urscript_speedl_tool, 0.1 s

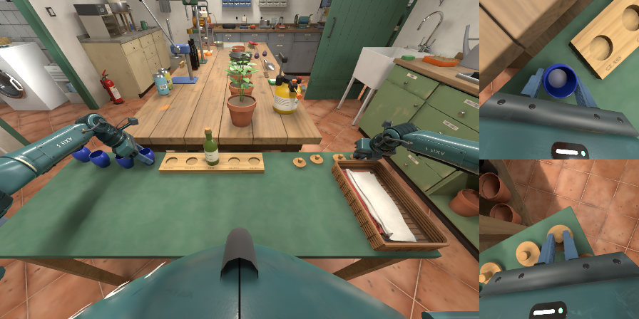R 508 468 492, 13 87 48, 97 -1 -25, 17. L -386 463 480, 35 90 25, 57 1 -82, 57. Base. Head 0 45. Camera 1297, 0 71 71, 100 0 0

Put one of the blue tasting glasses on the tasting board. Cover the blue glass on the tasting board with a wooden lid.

speedl(in_tool([0.000, 0.000, 0.000, 0.00, 0.00, 0.00]), a=5) # right
rq_move(223) # right
speedl(in_tool([0.003, -0.002, -0.010, 0.00, 0.00, 0.00]), a=5) # left
rq_move(130) # left
set_base([0.000, 0.000, 0.00])
set_head([0.00, 0.00])
